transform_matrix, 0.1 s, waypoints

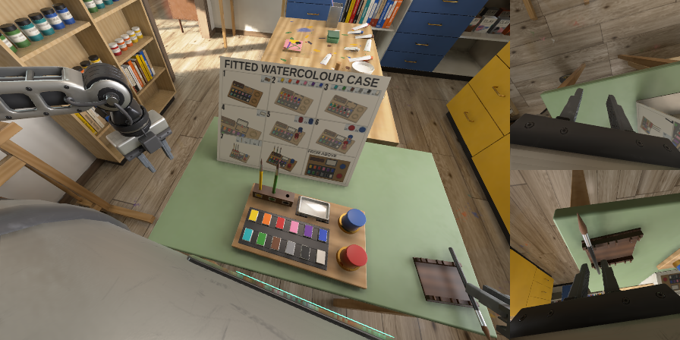R 275 -412 46, 56 14 -82, -23 97 0, 22. L 300 360 112, 0 0 -100, 94 -34 0, 44. Base. Head 20 56. Camera 107 24 508, 53 19 -83, 34 -94 0
right matrix: -0.795 -0.235 0.559 0.275 -0.191 0.972 0.136 -0.412 -0.575 0.001 -0.818 0.046; gripper: 0.022
left matrix: 0.343 0.939 0.003 0.300 0.939 -0.343 0.000 0.360 0.001 0.003 -1.000 0.112; gripper: 0.044
base: 0.000 0.000 0.000
head: 0.350 0.977

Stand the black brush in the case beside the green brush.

right matrix: -0.797 -0.232 0.558 0.275 -0.189 0.973 0.133 -0.412 -0.573 0.001 -0.819 0.046
left matrix: 0.341 0.940 0.003 0.299 0.940 -0.341 0.003 0.360 0.004 0.001 -1.000 0.112
head: 0.347 0.976
